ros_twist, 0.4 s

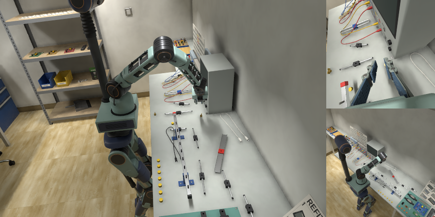R 501 183 145, 8 61 -79, 99 -12 0, 26. Base. Camera 275 -1153 994, -1 84 -55, 99 -5 -10

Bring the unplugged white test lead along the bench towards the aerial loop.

twist: {linear: {x: 0.000, y: 0.000, z: 0.000}, angular: {x: 0.00, y: 0.00, z: 0.00}}
gripper: {position: 0.026}
cmd_vel: {linear: {x: 0.008, y: -0.047}, angular: {z: 0.001}}
